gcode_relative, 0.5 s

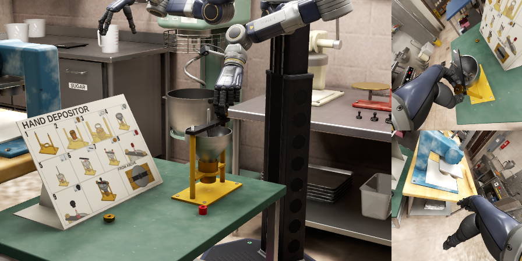R 483 -239 1197, 0 0 -100, 100 0 0, 96, tips 15 -12 123, 21 106 124, 4 106 125, -13 107 122, -28 104 102. L 375 360 1008, -1 0 -100, -72 -70 1, 21, tips 16 -28 124, 24 -64 125, 6 -65 125, -10 -40 59, -21 -40 53. Base. Camera 1233 1873 1419, -44 -86 -26, -89 45 0

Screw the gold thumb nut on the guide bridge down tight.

T1 G91 G1 X0.0 Y0.4 Z0.1
T2 G91 G1 X0.0 Y0.2 Z-1.0 A-0.2 B0.3 C-38.9 S6.2
T2 M100 (thumb) -1.1 -0.2 0.0
T2 M100 (ring) -0.9 -1.6 -2.1
T2 M100 (little) -0.3 -1.4 -2.0
